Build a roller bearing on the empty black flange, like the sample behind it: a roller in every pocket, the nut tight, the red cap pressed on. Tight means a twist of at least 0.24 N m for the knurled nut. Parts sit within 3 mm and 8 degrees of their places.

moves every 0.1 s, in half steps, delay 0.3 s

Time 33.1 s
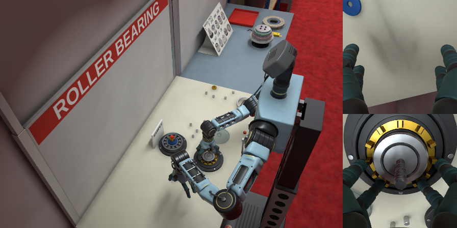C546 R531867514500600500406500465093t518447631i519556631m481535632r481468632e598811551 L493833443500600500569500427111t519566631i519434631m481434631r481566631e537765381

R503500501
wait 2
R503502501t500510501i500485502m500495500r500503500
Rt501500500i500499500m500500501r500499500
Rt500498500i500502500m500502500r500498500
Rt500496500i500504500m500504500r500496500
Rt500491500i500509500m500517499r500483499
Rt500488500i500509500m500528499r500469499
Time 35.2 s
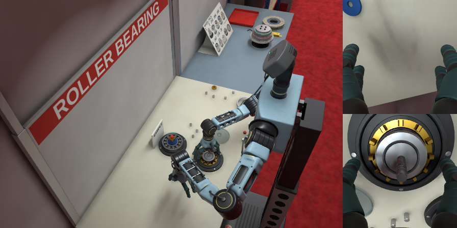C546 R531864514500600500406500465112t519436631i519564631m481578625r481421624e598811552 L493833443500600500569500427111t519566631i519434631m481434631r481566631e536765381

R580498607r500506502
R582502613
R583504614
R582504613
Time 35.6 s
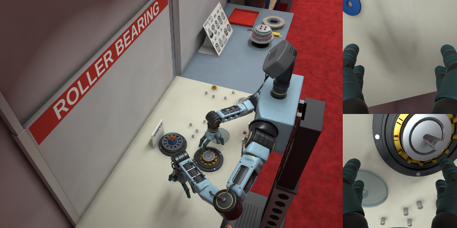C546 R540859526500600500406499465112t519436631i519564631m481566631r481434630e606812560 L493833442500600500569500427111t519566631i519434631m481434631r481566631e537765381

R582504613
R582504613
R582504613
R581504611
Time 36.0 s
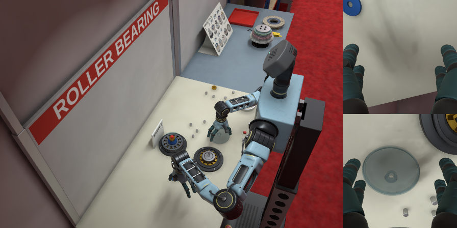C546 R553860545500600499406499465112t519436631i519564631m481564631r481436631e622809573 L493833443500600500569500427111t519566631i519434631m481434631r481566631e537765381

R581504611
R583504610
R583504610
R581504611e553390551
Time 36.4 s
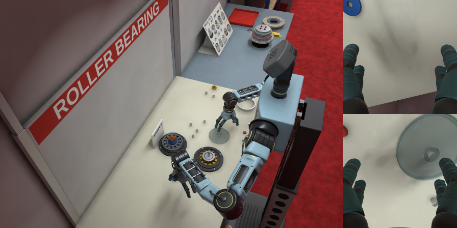C546 R565861562500600499406499465112t519436631i519564631m481564631r481436631e638798585 L493833443500600500569500427111t519566631i519434631m481434631r481566631e537765381

R581502611e539382549
R581502611e525378546
R579502610e518388536
R575502607e539440498
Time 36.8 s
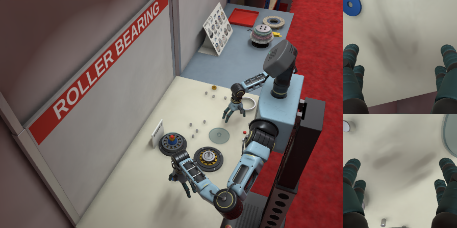C546 R581862583500600499406500465112t519436631i519564631m481564631r481436631e650781596 L493833443500600500569500427111t519566631i519434631m481434631r481566631e537765381

R574502603e561496460
R575502601e570538435
R572506589e556550434
R562512571e538552442
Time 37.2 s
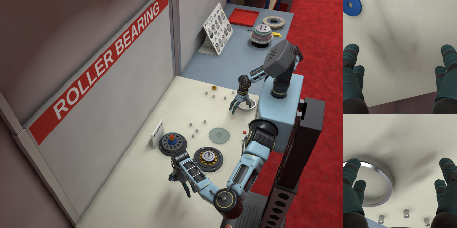C546 R593862601499600499406499465112t519436631i519564631m481564631r481436631e655763601 L493833443500600500569500427111t519566631i519434631m481434631r481566631e537765381

R545520548e518548457
R529526531e506538473
hold
R506510504
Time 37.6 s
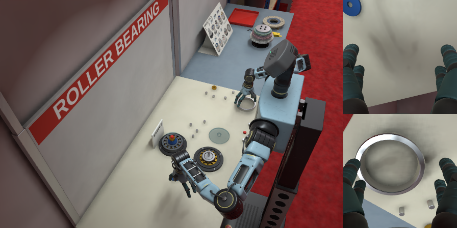C546 R604863616499600499406499465112t519436631i519564631m481564631r481436631e665769591 L493833443500600500569500427111t519566631i519434631m481434631r481566631e537765381

R504504498
hold
hold
hold
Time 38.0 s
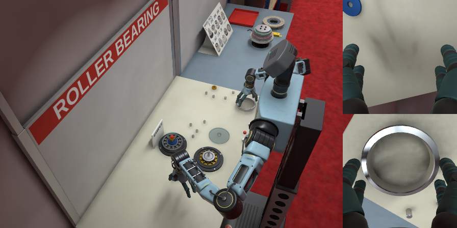C546 R607866619500600500406500465112t519436631i519564631m481564631r481436631e666774588 L493833443500600500569500427111t519566631i519434631m481434631r481566631e536765381

hold
hold
R500500496
hold
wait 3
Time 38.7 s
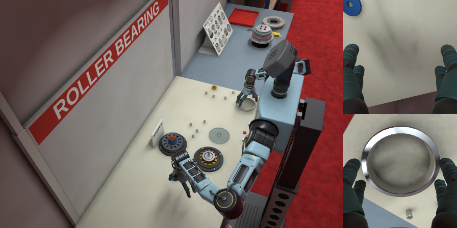C546 R607867619500600500406500465112t519436631i519564631m481564631r481436631e666774588 L493833443500600500569500427111t519566631i519434631m481434631r481566631e536765381

Rt500498499i500502499m500502499r500498499
Rt500490496i500510496m500510496r500490496
Rt500479490i500521490m500520490r500480490
Rt500474484i500526484m500526484r500474484
Rt500480485i500522485m500522485r500478485
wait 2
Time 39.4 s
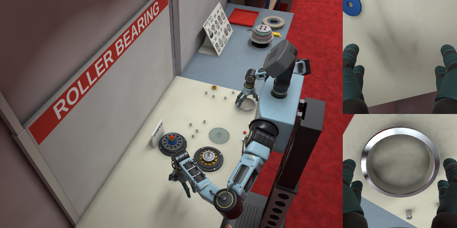C546 R607867619500600500406500465112t519426627i519572628m481573628r481428628e666774588 L493833443500600500569500427111t519566631i519434631m481434631r481566631e536765381

hold
Ri500501499
R502506499t500506504i500495504m500495504r500505504
R499520498
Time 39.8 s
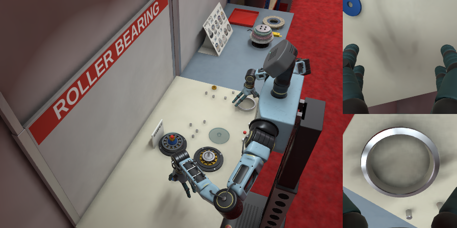C546 R607867619500600500406500465112t519409616i519594613m481594613r481406613e666774588 L493833443500600500569500427111t519566631i519434631m481434631r481566631e536765381

R499530498t500506503r500506504
R499530498t500505503i500497501m500496502r500505503
R502522499t500505503i500497501m500496502r500505503
R502512499t500506504i500496502m500495503r500506504
Ri500494503m500494503r500506503
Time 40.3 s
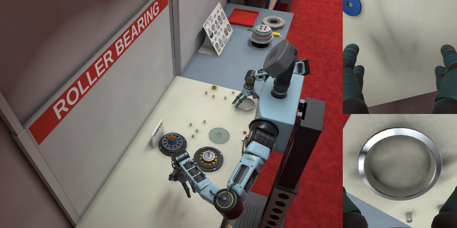C546 R607869619500600500406500465112t519415619i519590617m481590617r481411617e665776588 L493833443500600500569500427111t519566631i519434631m481434631r481566631e536765381

Rt500506504i500494503m500494503r500505503
Rt500505503i500495503m500495503r500504502
Rt500505503i500494504m500494504r500505503
Rt500504503i500495504m500495504r500505504
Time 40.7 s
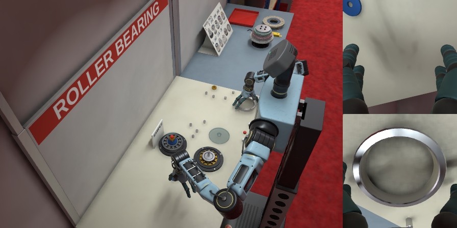C546 R606872619500600500406500465112t519422623i519585619m481585620r481417621e664777588 L493833443500600500569500427111t519566631i519434631m481434631r481566631e536765381

Rt500504502i500495503m500496503
Rt500504503i500495503m500495503r500504503
Rt500501500i500495503m500495503r500506503
Rt500499500m500495503r500506504
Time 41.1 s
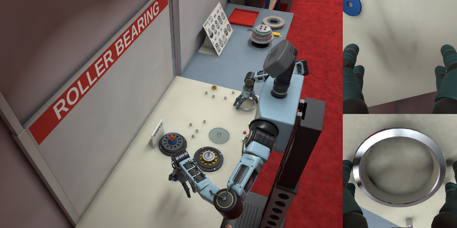C546 R606872619500600500406500465112t519427627i519578624m481578624r481422624e664777588 L493833443500600500569500427111t519566631i519434631m481434631r481566631e536765381

Ri500497502m500496502r500506503
Ri500497503m500496503r500505503
Ri500497503r500500499
Ri500495503m500501500
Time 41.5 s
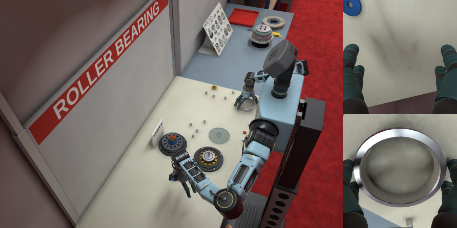C546 R607872619500600500406500465112t519428628i519573627m481573627r481428628e664777588 L493833443500600500569500427111t519566631i519434631m481434631r481566631e536765381

Rt500508503i500492503m500493503r500509504
Rt500519506i500475506m500475506r500527508
Rt500530507i500458506m500457507r500544508
Rt500533507i500451505m500452505r500550506
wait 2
R502500499
R502498499
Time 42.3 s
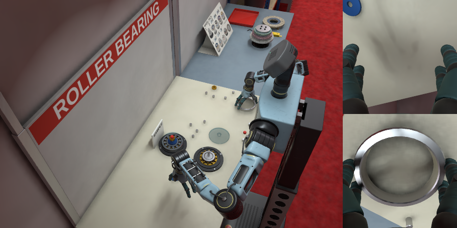C546 R606872619500600500406500465112t519431629i519568630m481568629r481431629e664777588 L493833443500600500569500427111t519566631i519434631m481434631r481566631e536765381

R502492499
R501482497
R500464496
R495446489
R482436469e520498480
R465428445e516506478
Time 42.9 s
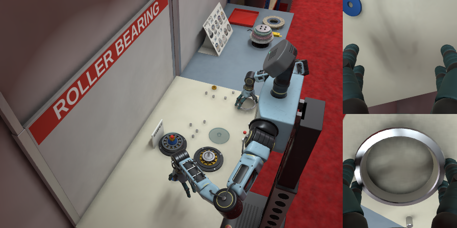C546 R606871619500600500406500465112t519432629i519568630m481568629r481431629e664776588 L493833443500600500569500427111t519566631i519434631m481434631r481566631e536765381

R448440420e504514485
R435458402
R429474392i500451504m500452505r500547505
R427478388
